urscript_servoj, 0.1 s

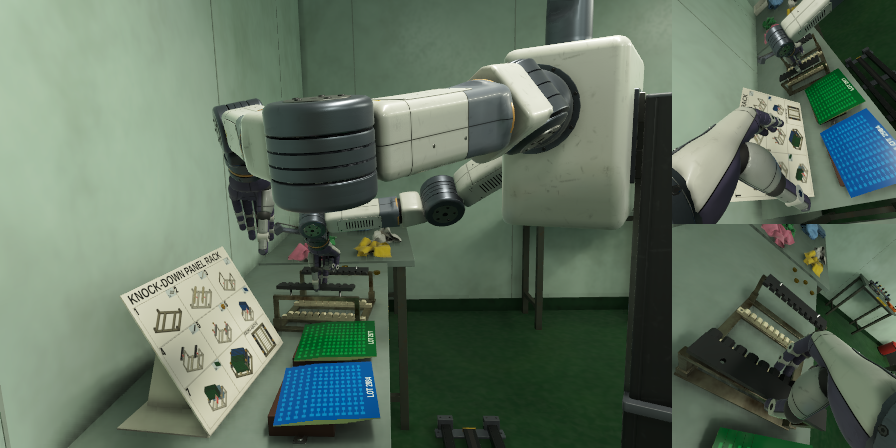R joints 55 -2 -49 41 0 -92 100, 691 -136 958, 2 -1 -100, 38 -92 2, 37, tips 16 12 124, 24 63 126, 6 64 125, -10 43 56, -22 42 51. L joints 54 77 -51 116 95 -61 -17, 475 294 1175, 0 -1 -100, -64 77 -1, 96, tips 15 12 123, 21 -106 124, 4 -106 125, -13 -107 122, -28 -104 102. Torso joints 872. Base. Camera -112 904 1336, 57 -80 -16, -82 -57 -5
servoj([0.9627, -0.0333, -0.8602, 0.7143, -0.0002, -1.5981, 1.7494]) # right
rq_move(157) # right
set_thumb([0.016, 0.012, 0.124]) # right
set_index([0.024, 0.063, 0.126]) # right
set_middle([0.006, 0.064, 0.125]) # right
set_ring([-0.010, 0.043, 0.056]) # right
set_little([-0.022, 0.042, 0.051]) # right
servoj([0.9500, 1.3489, -0.8835, 2.0187, 1.6667, -1.0691, -0.2913]) # left
rq_move(0) # left
set_thumb([0.015, 0.012, 0.123]) # left
set_index([0.021, -0.106, 0.124]) # left
set_middle([0.004, -0.106, 0.125]) # left
set_ring([-0.013, -0.107, 0.122]) # left
set_little([-0.028, -0.104, 0.102]) # left
set_torso([0.872])
set_base([0.000, 0.000, 0.0000])

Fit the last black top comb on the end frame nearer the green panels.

servoj([0.9591, -0.0036, -0.9042, 0.7619, 0.0411, -1.6036, 1.7473]) # right
rq_move(196) # right
set_thumb([0.018, 0.030, 0.122]) # right
set_index([0.023, 0.053, 0.122]) # right
set_middle([0.006, 0.057, 0.123]) # right
set_ring([-0.010, 0.043, 0.055]) # right
set_little([-0.021, 0.041, 0.051]) # right
servoj([0.9508, 1.3478, -0.8832, 2.0181, 1.6664, -1.0707, -0.2905]) # left
set_base([0.000, 0.000, 0.0001])
